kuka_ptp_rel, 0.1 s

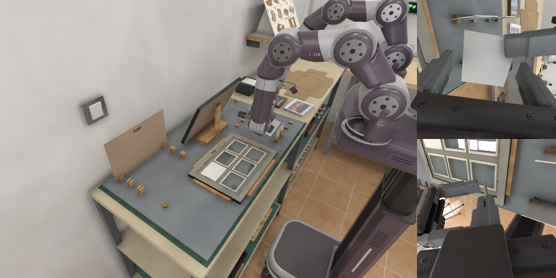R joints -10 25 56 73 60 38 -52, 430 1 172, -3 54 -84, 16 -83 -54, 1. L joints 7 43 45 90 -87 -57 -110, 406 42 152, 16 -83 -54, -27 -56 78, 92. Torso joints 914. Base. Camera 120 913 758, 44 -65 -62, -83 -56 0

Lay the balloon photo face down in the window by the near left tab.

R: GRIP(0.0)
L: PTP_REL {A1 -0.76, A2 0.51, A3 0.15, A4 -0.43, A5 0.98, A6 -0.13, A7 0.04}
